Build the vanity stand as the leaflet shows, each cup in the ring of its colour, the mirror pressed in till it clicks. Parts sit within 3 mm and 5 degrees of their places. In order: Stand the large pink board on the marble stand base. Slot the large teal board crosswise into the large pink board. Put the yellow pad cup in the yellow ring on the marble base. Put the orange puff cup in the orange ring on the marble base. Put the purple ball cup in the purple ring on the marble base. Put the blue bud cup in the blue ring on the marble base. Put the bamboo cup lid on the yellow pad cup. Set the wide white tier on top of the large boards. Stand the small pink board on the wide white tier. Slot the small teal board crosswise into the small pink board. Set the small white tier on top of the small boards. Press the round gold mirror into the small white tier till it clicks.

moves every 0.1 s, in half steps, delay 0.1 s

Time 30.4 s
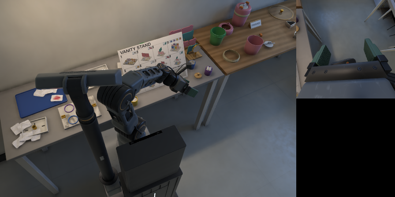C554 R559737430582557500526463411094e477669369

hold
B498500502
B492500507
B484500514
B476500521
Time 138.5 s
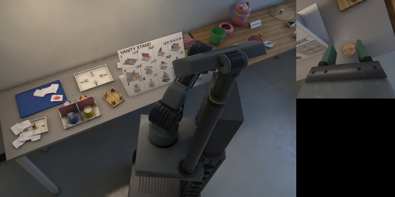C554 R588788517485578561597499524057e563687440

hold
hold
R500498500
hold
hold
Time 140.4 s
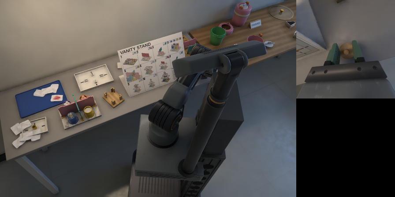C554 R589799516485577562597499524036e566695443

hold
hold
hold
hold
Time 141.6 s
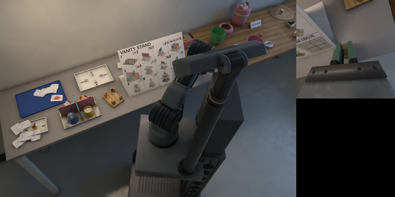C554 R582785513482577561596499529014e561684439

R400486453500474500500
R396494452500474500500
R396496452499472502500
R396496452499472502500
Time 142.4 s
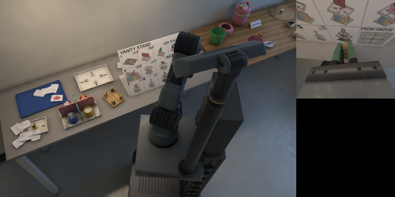C554 R538781493461578550578499563014e545668433

R399496450500474500500
R397496450500474500500
R397496450499472502500
R400494453499474502500
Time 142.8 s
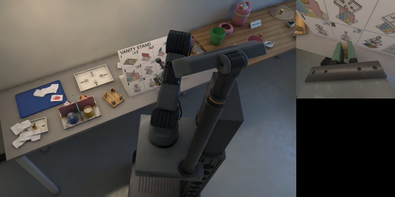C554 R516780482452578541564499577014e535664431

R398494452500474500500
R399494450500474500500
R401496451499474502500
R401496451499474502500
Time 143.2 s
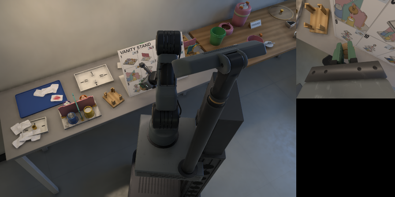C554 R494779471445578531548499588014e524661428

R399496450500474500500
R399494450500474500500
R399494450499472502500
R400494453499474502500
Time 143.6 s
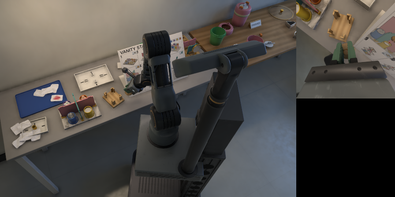C554 R472778460440578519530499595014e512660424

R398494452499474502500
R399494450500474500500
R399494450500474500500
R399496450499474502500
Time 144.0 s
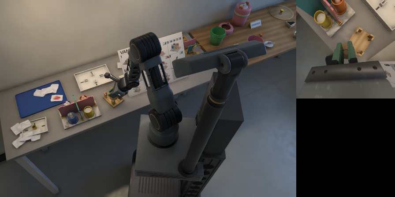C554 R451777450438578507511499599014e502660420

R399496450499474502500
R400494453500474500500
R402494454500474500500
R415502458499478502500
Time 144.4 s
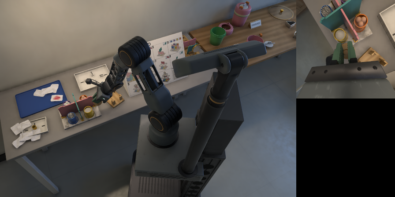C554 R429776439437578495491499600014e491662415

R436514470499484502500
R461522484499490502500
R483520494
R496512499
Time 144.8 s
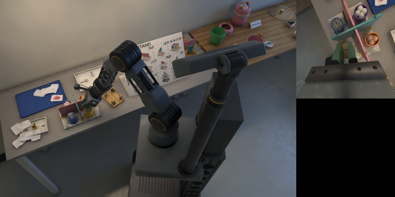C554 R417779433438577488481500598014e483667414

hold
R499502502
hold
hold
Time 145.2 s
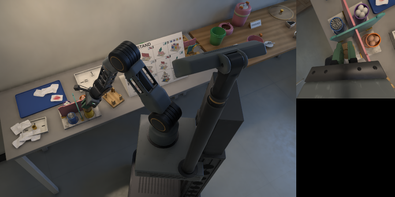C554 R417780433437577488481500598014e482668415

hold
R500502500
R500506500501500498500
R500510500
R500512500
R500512500
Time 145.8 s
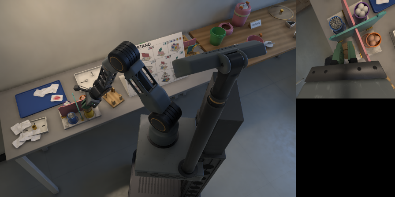C554 R417782433438578488481499598014e481669415

R500510500
R500512500
R500512500
R500510500
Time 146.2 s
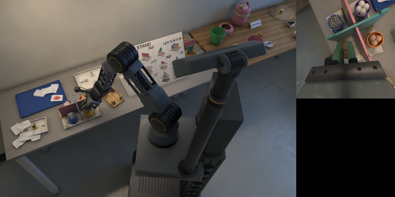C554 R417784433438578488481499598014e479671416

hold
R500502500
hold
hold
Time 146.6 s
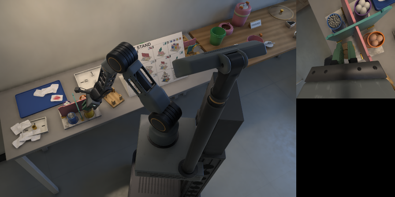C554 R417785433438578488481499598014e479671417

R500502500500500500514
hold
hold
hold
hold
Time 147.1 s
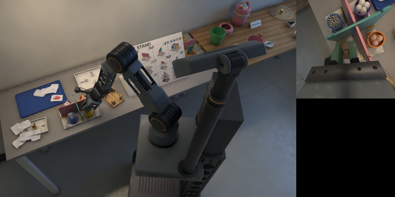C554 R417785433438578488481500598024e479671417

hold
R502488501
R502470501
R500458500
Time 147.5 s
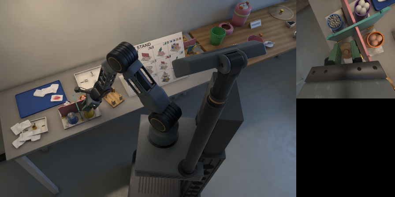C554 R417783433438578488481500598028e479671417

R500454500
R500464500
hold
hold
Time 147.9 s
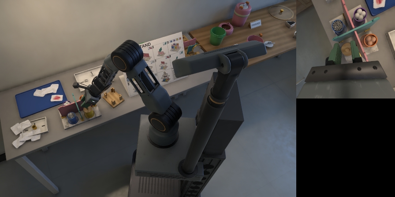C554 R417775433438577488481499598028e484665413

hold
hold
R500478500500500500540
R498458506501498498540
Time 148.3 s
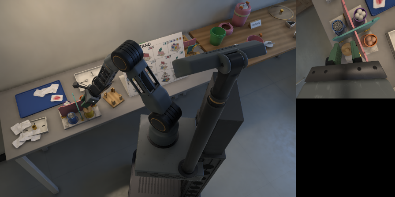C554 R417775433438578488481500598028e485665413

R497460533501496496540
R495478566502494494540
R495496590503492492540
R496508599503490491540
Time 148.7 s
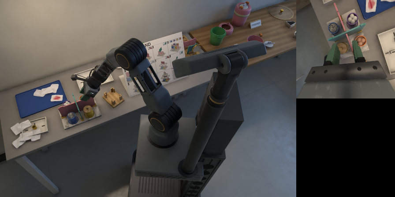C554 R416768443441580487477499597042e488663413

R496514599503488491540
R493514600503490491539
R494512598503490491500
R495514600503490491500
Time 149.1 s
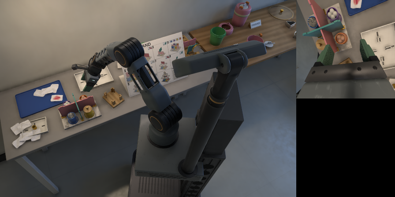C554 R415770465448584484470499595078e485672425

R495514600505490491500
R493514600505490491500
R493522595503490491500
R494534593503492491500
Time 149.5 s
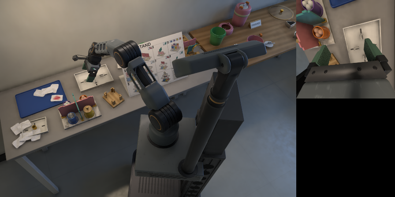C554 R414774486456588483462499592094e482685436

R495552579505494493500
R495566560504494495500
R496566535
R498556518502498501500
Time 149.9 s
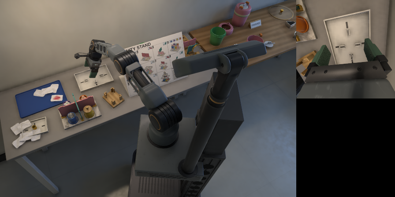C554 R414786502462591482457500590094e479708446

R499536508
R499520502
R498508499
hold
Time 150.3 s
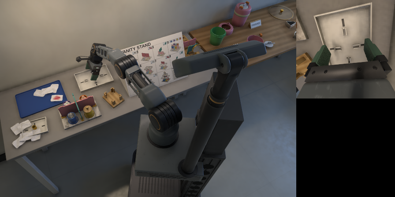C554 R413793503461591483456499590094e479717448

hold
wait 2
R502514501
R502528501
R502538501498502499500
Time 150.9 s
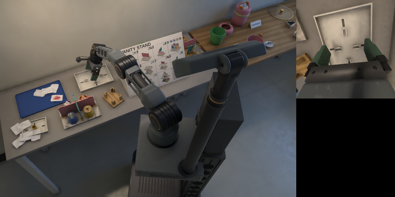C554 R413794503461591483457499590094e478718448

R499536502
R500528500
R500514500
R500506500
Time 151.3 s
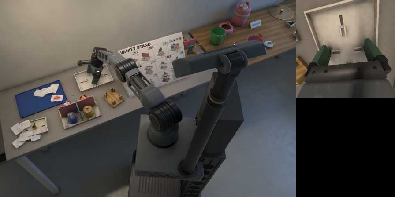C554 R414801503461590482457500590094e478725448

hold
R500500500
hold
hold
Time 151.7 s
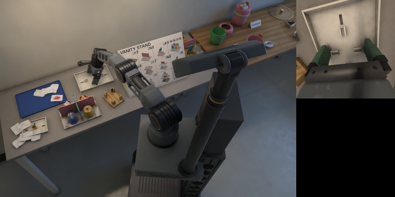C554 R414802503461590482457500590094e478725448

hold
R500500500500500500460
R500500500500500500460
R500500500500500500460
hold
R500500500500500500460
R500500500500500500490
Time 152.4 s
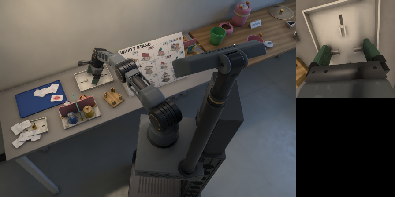C554 R414802503461590482457499590089e478725448

R500492500500500500490
R501476498500500500490
R499450497
R498426493
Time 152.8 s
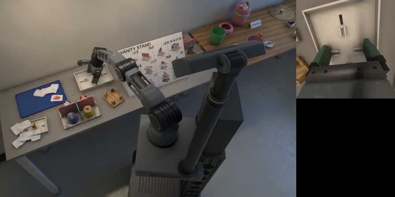C554 R414799503461590482457500590089e478723448

R498410482
R495402468
R491408448
R487422429500498500500
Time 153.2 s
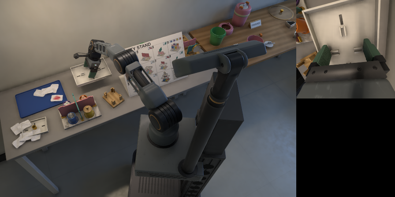C554 R413780498461590483458499591089e479705445

R485438414
R484458403
R482474398
R481486393
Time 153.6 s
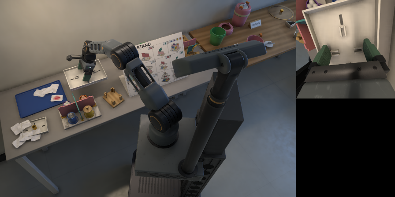C554 R409769479461590482457499590089e479686434

R480492393500498500500
R481492393
R481492395
R482494398
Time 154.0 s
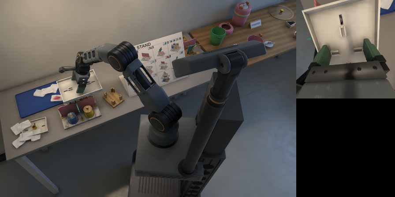C554 R405767455461590482456499590089e479675422

R485502412
R489514432500498500500
R493520461
R497518484
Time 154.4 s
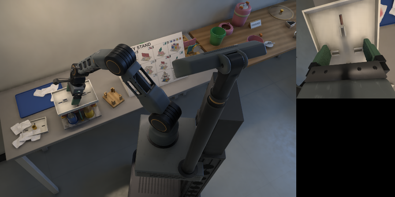C554 R402769438461590482456499590089e477671413

R499512496
hold
hold
hold
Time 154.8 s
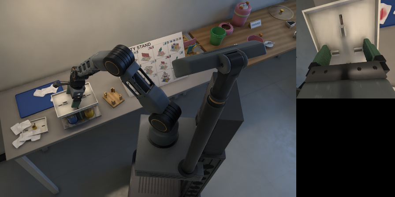C554 R402771437461590482456499590089e476672413

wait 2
R502500501
R501506503
R499510502498502499500
R499510502
R500508500500500500500
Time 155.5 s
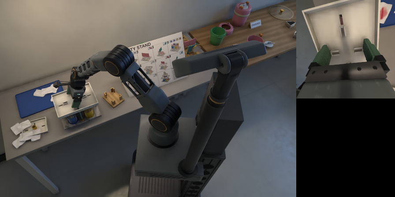C554 R402773437461590482456500590089e476672413

R501508498
R501510498
R500510500
R502502501
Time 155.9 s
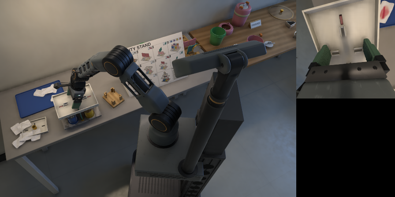C554 R401775437461590482456500590089e475673414

R502500501
hold
R500500500
hold
hold
R500500500500500500510
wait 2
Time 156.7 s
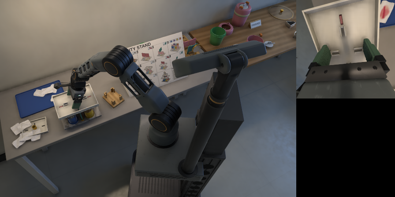C554 R402775437461590482456500590089e475673414

hold
R500492500
R500474500
R507460509
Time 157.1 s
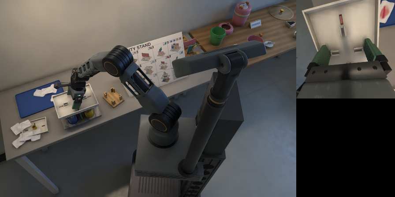C554 R402774437461590482456500590094e475673414

R526460529499504502500
R544470548499508504500
R558486564498512506500
R562496569497512508500
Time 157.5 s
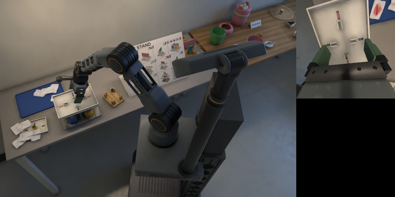C554 R407766443459590482459499591094e481668414

R565502573497512508500
R564500570498512506500
R564500570498512506500
R561500567498510506500
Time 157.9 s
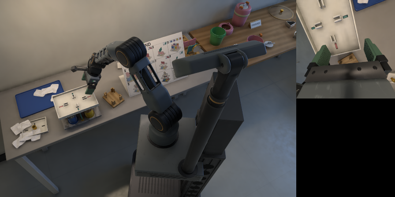C554 R421766458453587485468499595094e488667421

R555502560499510504500
R542502547499508504500
R531500532499506502500
R518500521499504502500
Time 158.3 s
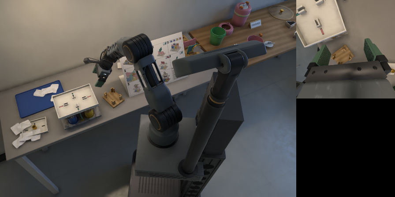C554 R433766471449585487475499597094e494667426

R507500509
hold
hold
hold
hold
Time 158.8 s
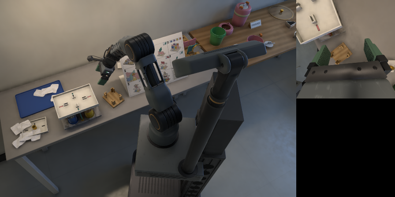C554 R435766474448584488476500597094e496668428

B499500501
B494500508
B485500519
B476499532
B468499543
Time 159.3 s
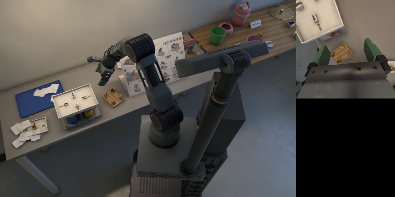C554 R436766471448585486474500597094e497668426

R499500497 B461498552
B455497559
B449497567
B445496570
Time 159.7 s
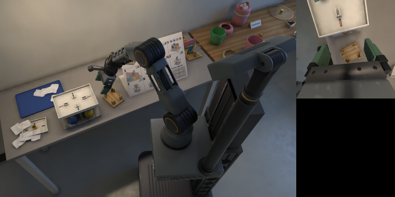C554 R440766454451585479459500591094e508668419

B442496575
R500498500 B441496577
B441496576
B441496577
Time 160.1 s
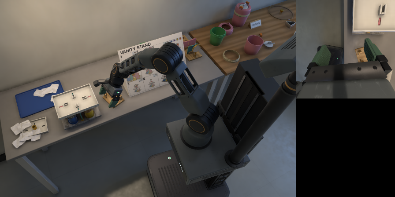C554 R451766431457585468440500580094e525668412

B443496574
B447496569
B452497562
B458497553
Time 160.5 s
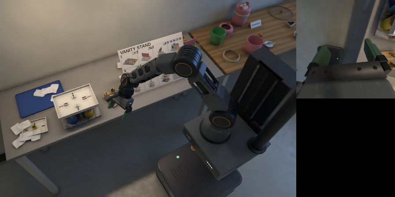C554 R468766411465584459423499564094e544668409

R498502501 B465498544
B472498535
B481499523
R498502501 B490499513
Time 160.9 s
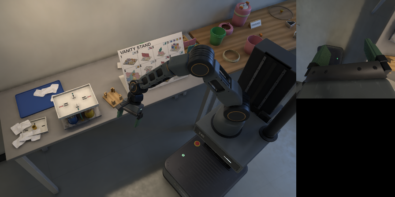C554 R481766401471584455415499553094e556668410

R499500503 B495499504
B492499499
B482499494
B471499489
